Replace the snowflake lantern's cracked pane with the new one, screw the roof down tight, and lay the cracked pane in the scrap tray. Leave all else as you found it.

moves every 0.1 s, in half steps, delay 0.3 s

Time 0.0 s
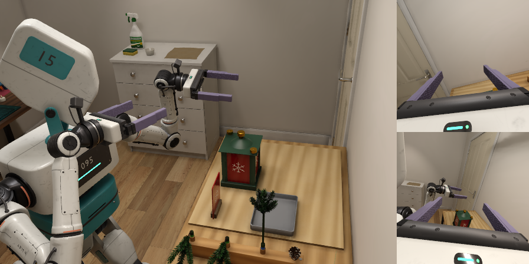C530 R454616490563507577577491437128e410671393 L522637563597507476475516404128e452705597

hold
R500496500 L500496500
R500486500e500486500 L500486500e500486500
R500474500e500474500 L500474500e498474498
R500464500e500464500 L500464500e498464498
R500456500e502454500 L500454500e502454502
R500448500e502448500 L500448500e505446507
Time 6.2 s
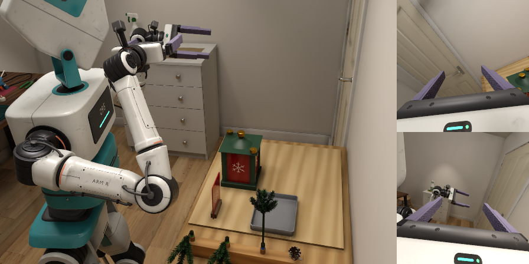C530 R463578524523507597597491478128e466634418 L504609600598515491484551415103e417671616

L554552392551562485460e530482504
L553554396551562483481e542474506
L548560402555558486500e558460506
L543566407560552488500e573450498
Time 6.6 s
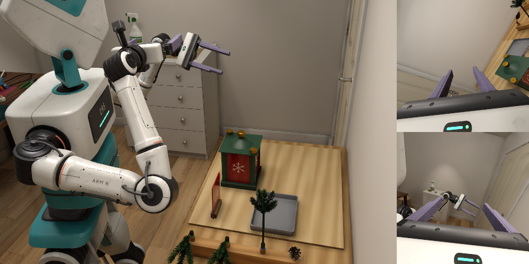C530 R463578524523507597597491478128e466634418 L517621576586523455457579458052e418669617

L536566420561546495500e583448487
L527566435560540502500e586450476
L522570445561536509500e593450459
L519572448565536513500e597448441
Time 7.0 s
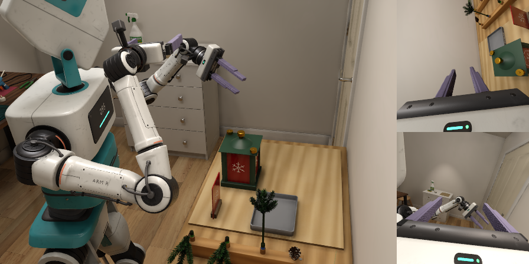C530 R463578524523507597597491478128e466634418 L527635555565541436458589514044e431661618

L515574452570538518500
L512576455574538523500
L512574457571540528500
L510570459566542532500
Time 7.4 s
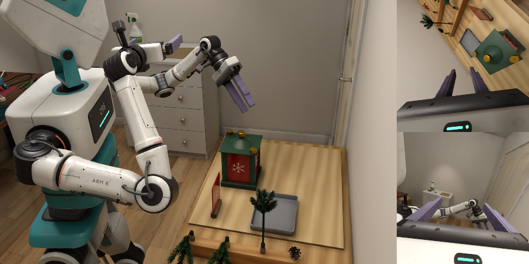C530 R463578525523507597597491478128e466634418 L532651542542575448463566566044e451650609

L507560467554538530500
L504544474541530526500e532438400
L502524488522516513500
L502506498
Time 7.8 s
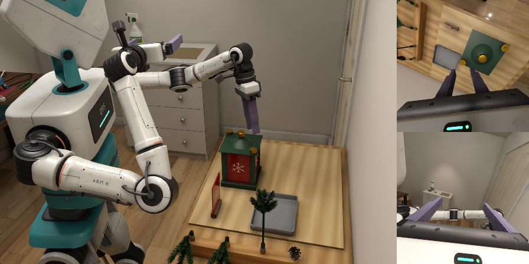C530 R463578524523507597597491478128e466634418 L535667533510599486481515597044e471634585

hold
hold
hold
hold
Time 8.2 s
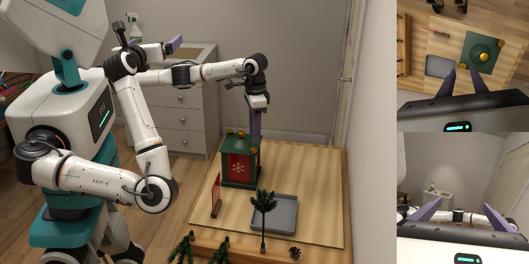C530 R463578524523507597597491478128e466634418 L535671531500600500491500600044e476626571

L496524499
L492546499e497514518
L494552499500498502500
L498546500
